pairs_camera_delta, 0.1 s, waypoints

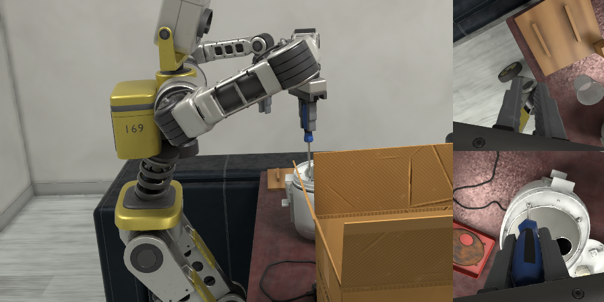R 204 -66 1637, 7 95 31, -40 -26 88, 24. L 122 -134 2088, 6 94 33, 71 19 -67, 15. Base. Camera 817, -7 -94 -33

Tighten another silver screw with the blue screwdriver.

R: position x=+1 y=+0 z=-2 rotation rx=-1.9 ry=-33.0 rz=-10.7 grip=-24 | L: position x=+0 y=+0 z=-1 | base forward=+0 left=+0 turn_left=+0.0
